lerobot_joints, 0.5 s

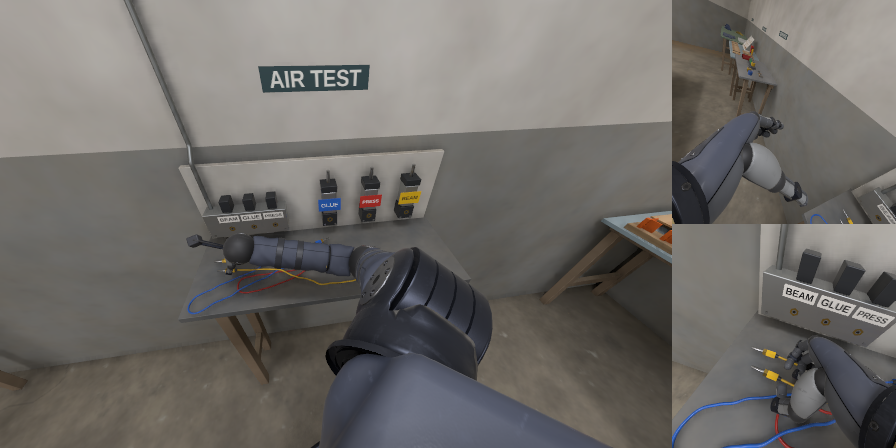R joints 25 43 -28 104 13 -80 95, 595 -334 54, 34 23 -91, 55 -84 0, 13, tips 17 27 106, 18 66 108, 6 43 74, -10 40 66, -22 39 59. L joints 48 24 -28 130 23 -93 102, 552 77 358, 48 -72 -50, -84 -54 -2, 96, tips 15 12 123, 21 -106 124, 4 -106 125, -13 -107 122, -28 -104 102. Torso joints 788. Base. Head -63 40. Camera 90 -76 609, 35 -68 -64, -89 -46 0
{"right_j1.pos": 24.5, "right_j2.pos": 42.7, "right_j3.pos": -28.4, "right_j4.pos": 103.6, "right_j5.pos": 12.8, "right_j6.pos": -79.6, "right_j7.pos": 94.9, "right_grip.pos": 13, "right_thumb_x.pos": 17.3, "right_thumb_y.pos": 27.2, "right_thumb_z.pos": 106.0, "right_index_x.pos": 17.8, "right_index_y.pos": 66.2, "right_index_z.pos": 107.7, "right_middle_x.pos": 6.0, "right_middle_y.pos": 43.4, "right_middle_z.pos": 74.4, "right_ring_x.pos": -9.7, "right_ring_y.pos": 40.0, "right_ring_z.pos": 66.4, "right_little_x.pos": -21.6, "right_little_y.pos": 39.1, "right_little_z.pos": 59.4, "left_j1.pos": 47.7, "left_j2.pos": 23.6, "left_j3.pos": -27.8, "left_j4.pos": 130.1, "left_j5.pos": 22.6, "left_j6.pos": -92.9, "left_j7.pos": 102.2, "left_grip.pos": 100, "left_thumb_x.pos": 15.0, "left_thumb_y.pos": 12.0, "left_thumb_z.pos": 123.1, "left_index_x.pos": 21.1, "left_index_y.pos": -105.7, "left_index_z.pos": 124.2, "left_middle_x.pos": 4.0, "left_middle_y.pos": -106.2, "left_middle_z.pos": 125.3, "left_ring_x.pos": -12.6, "left_ring_y.pos": -106.9, "left_ring_z.pos": 121.5, "left_little_x.pos": -28.2, "left_little_y.pos": -104.4, "left_little_z.pos": 102.2, "t1.pos": 787.6, "forward.pos": 0.0, "left.pos": 0.0, "turn_left.pos": 0.0, "pan.pos": -62.6, "tilt.pos": 39.9}

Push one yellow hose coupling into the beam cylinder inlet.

{"right_j1.pos": 25.4, "right_j2.pos": 39.2, "right_j3.pos": -30.2, "right_j4.pos": 96.8, "right_j5.pos": 8.9, "right_j6.pos": -78.8, "right_j7.pos": 96.0, "right_grip.pos": 13, "right_thumb_x.pos": 17.3, "right_thumb_y.pos": 27.8, "right_thumb_z.pos": 106.1, "right_index_x.pos": 17.8, "right_index_y.pos": 66.3, "right_index_z.pos": 107.7, "right_middle_x.pos": 6.0, "right_middle_y.pos": 43.4, "right_middle_z.pos": 74.5, "right_ring_x.pos": -9.8, "right_ring_y.pos": 40.2, "right_ring_z.pos": 66.2, "right_little_x.pos": -21.5, "right_little_y.pos": 39.1, "right_little_z.pos": 59.2, "left_j1.pos": 47.6, "left_j2.pos": 23.6, "left_j3.pos": -27.8, "left_j4.pos": 130.1, "left_j5.pos": 22.6, "left_j6.pos": -92.8, "left_j7.pos": 102.2, "left_grip.pos": 100, "left_thumb_x.pos": 15.0, "left_thumb_y.pos": 12.0, "left_thumb_z.pos": 123.1, "left_index_x.pos": 21.1, "left_index_y.pos": -105.6, "left_index_z.pos": 124.2, "left_middle_x.pos": 4.0, "left_middle_y.pos": -106.2, "left_middle_z.pos": 125.3, "left_ring_x.pos": -12.6, "left_ring_y.pos": -106.9, "left_ring_z.pos": 121.5, "left_little_x.pos": -28.2, "left_little_y.pos": -104.4, "left_little_z.pos": 102.2, "t1.pos": 787.7, "forward.pos": 0.0, "left.pos": 0.0, "turn_left.pos": 0.0, "pan.pos": -62.6, "tilt.pos": 39.9}
